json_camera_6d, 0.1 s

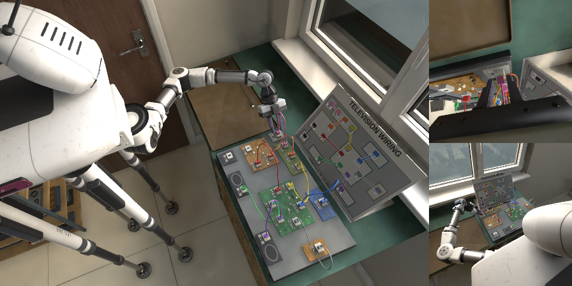R 272 -61 1127, 29 90 31, 93 -34 11, 27. Base. Camera 1006, -11 -54 -83
{"arm": {"position": [0.272, -0.061, 1.127], "rotation": [-0.203, -0.258, 0.945, 0.934, -0.341, 0.107], "gripper": 0.027}, "base": [0.000, 0.000, 0.000]}

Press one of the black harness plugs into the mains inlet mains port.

{"arm": {"position": [0.266, -0.079, 1.119], "rotation": [-0.203, -0.259, 0.944, 0.934, -0.341, 0.107], "gripper": 0.027}, "base": [0.000, 0.000, 0.000]}
